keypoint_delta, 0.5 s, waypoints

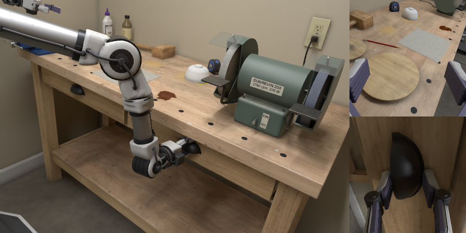R 102 543 824, 60 18 78, 11 -98 14, 40. L -527 227 1367, 97 18 -17, -15 -11 -98, 96. Camera 1313, 5 46 89, 99 -10 0

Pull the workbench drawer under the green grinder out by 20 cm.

R503501504504464504495542493 L502501501
